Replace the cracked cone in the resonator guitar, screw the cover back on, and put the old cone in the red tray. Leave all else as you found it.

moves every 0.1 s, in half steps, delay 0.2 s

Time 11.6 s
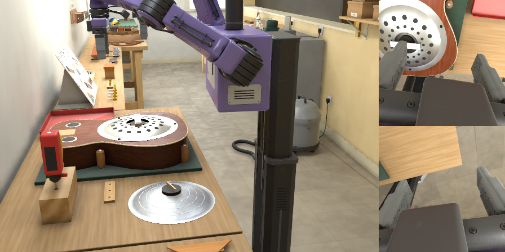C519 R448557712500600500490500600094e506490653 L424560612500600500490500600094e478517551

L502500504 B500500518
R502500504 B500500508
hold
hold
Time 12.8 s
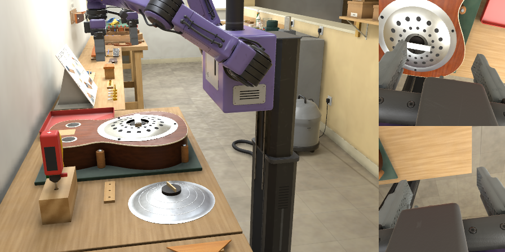C519 R440564699507600495481506598094e500490651 L424560603500600500483500599094e483517545

R508600392477484469500e464508539
R517604373473482467500e461510546
R529602358471480463500e457514550
R542594344469478462500e455518556
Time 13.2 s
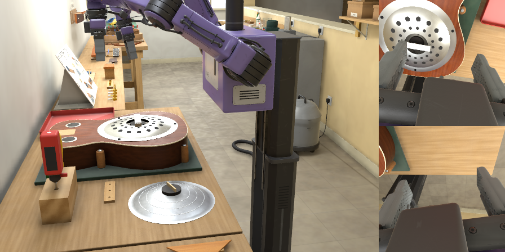C519 R440578686522597486476519595094e496491655 L424560603500600500483500599094e483517545

R558582331468474461500e454520558
R571564322466472461500e454524563
R582542318465470464500e456528566
R594520319463466468500e455534569
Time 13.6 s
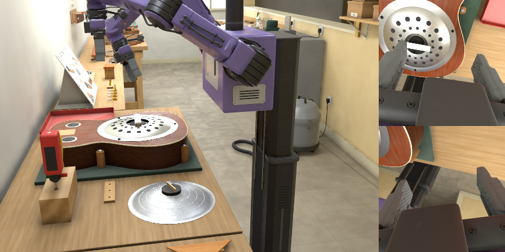C519 R447593661544586475471540587094e489494663 L424560603500600500483500599094e483517545

R599498328458460472500e454542575
R599484341452454478500e446554578
R590474359442450485500e439572585
R575468376430448496500e435590591
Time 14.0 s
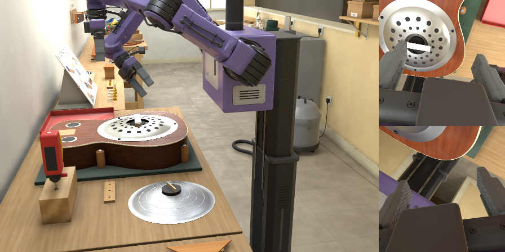C519 R463597629566569470462565566094e479501676 L424560603500600500483500599094e483517545

R553466395418448507500e436608597
R525464414408454519500e444622600
R494464433402464529500e457636602 L500500500
R462464450403476538500e475640602
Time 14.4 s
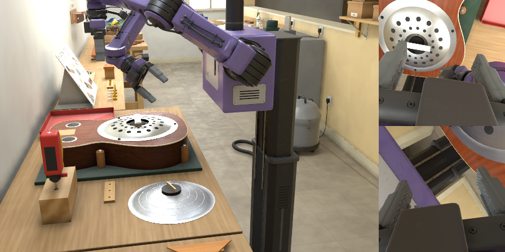C519 R474592611575556466448583522094e469516690 L424560603500600500483500599094e483517545

R435464471408490544500e494638600
R414466491415502550500e514628594
R397472512426512553500e532612590
R391478529439518555500e542598579
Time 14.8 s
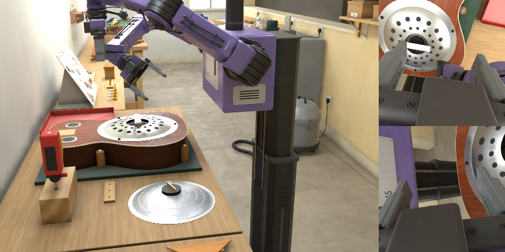C519 R466586604568550446431568475094e466538706 L424560603500600500483500599094e483517545

R388484546452522555500e553580574
R391488560465526553500e558564567
R396494569474526550500e558552558
R407498572481526546500e556540550
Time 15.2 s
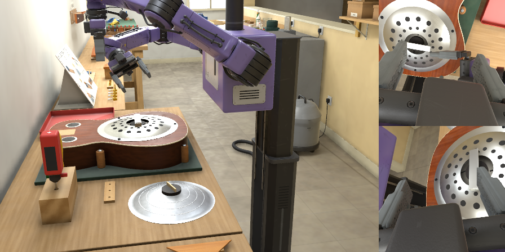C519 R448583610546547425412534468094e474552718 L424561603500600500483500599094e483517545

R419500570488524541500e551530541
R433502565493520533500e545522533 Le500502500
R448502555496516527500e538514525
R462502543500512521500e529508516
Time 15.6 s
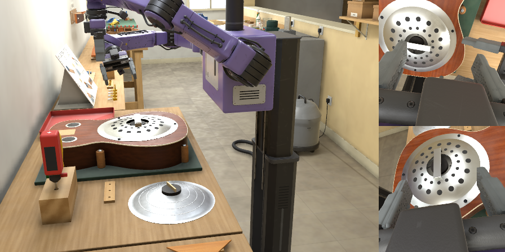C519 R436582620526548416403511477094e481557724 L424560603500600500483500599094e484518545

R477500528e519504510
R490500515501504506500e511504503
hold
hold
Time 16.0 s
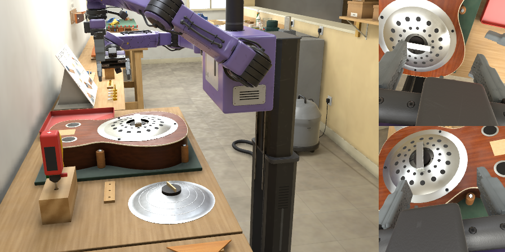C519 R429583627515550415401501483094e486559728 L424560603500600500483500599094e483518545

hold
hold
L500500487500496500486
L497500472500490500500
L494500442500480500500
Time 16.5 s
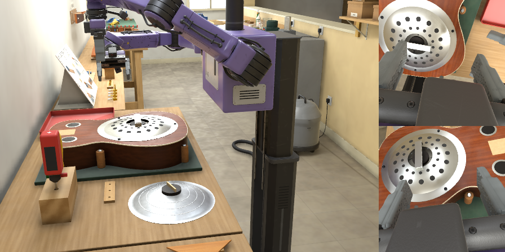C519 R429583628514550415401500484094e486559728 L424560603500600500483500599094e483517545

L491498414500470500500
L487498387500462500500
L485498370500456500500
L484500359500452500500
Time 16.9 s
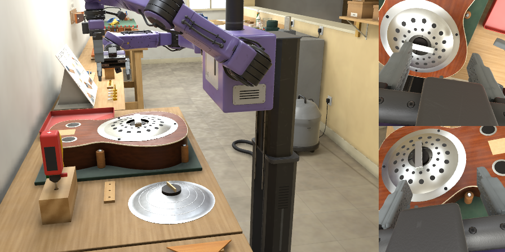C519 R429583628514550415401500484094e486559728 L423560594500600500472500596080e485517535

L484500355500450500500
L484500355500448500500
L485500356500448500500
L484500355499450498500
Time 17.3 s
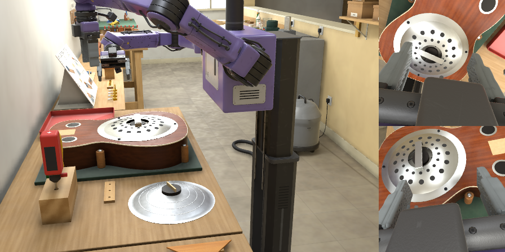C519 R429583628514550415401500484094e486559728 L421560574500600500451499587080e487517524

L486500354499450498500
L484500355499450498500
L484500355500450500500
L484500355498450501500
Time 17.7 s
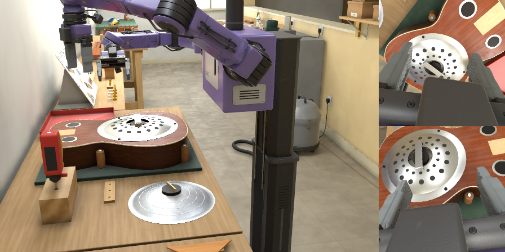C519 R429583628514550415401500484094e486559728 L418560551500600501428500570080e492517513

L485500356498450501500
L485498356498450501500
L485500356500448500500
L484504355500448500500
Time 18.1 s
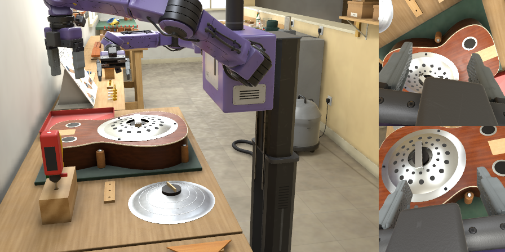C519 R429583628514550415401500484094e486559728 L415560525500600500410500544080e496520505

L483512357499450498500
L484532368497452499500
L487556387497452499500
L490582417498454501500
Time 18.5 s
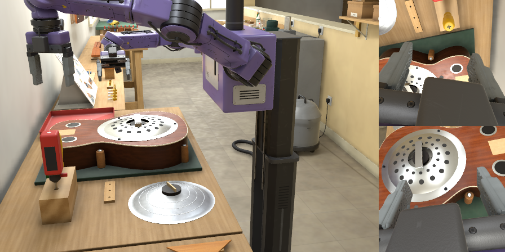C519 R429583628514550415401500484094e486559728 L413561504500600501402500520080e495522503

L494594446498458501500
L497584472500468500500
R500500500 L499562489500478500500
L501534497
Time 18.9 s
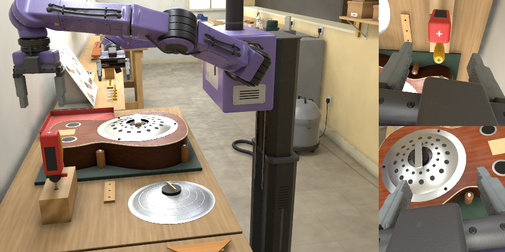C519 R429583628514550415401500484094e486559728 L411574488500600500400500491080e493530500

hold
hold
L500500500
hold
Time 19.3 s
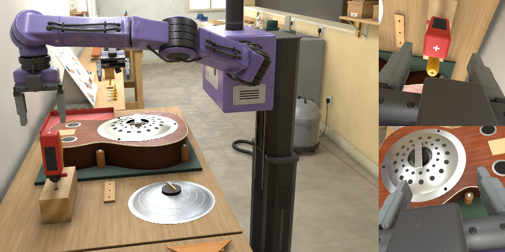C519 R429583628514550415401500484094e486559728 L411580487500600500401500484080e494532498

hold
L504510503
L507524505499500503500
L510546506
L510564506
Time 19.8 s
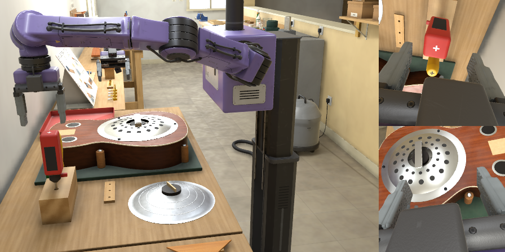C519 R429583628514550415401500484094e486559728 L411580487500600500401500484080e494532498

L506578503
L504582503
L501570502
L501554502
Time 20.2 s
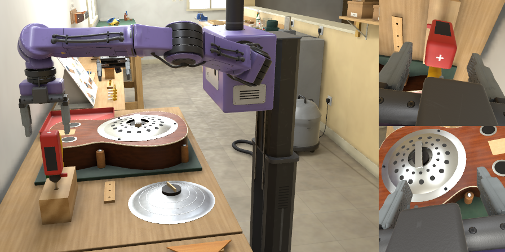C519 R429583628514550415401500484094e486559728 L412589488499600500401499484080e497535494

L500530500
hold
L500504500
hold
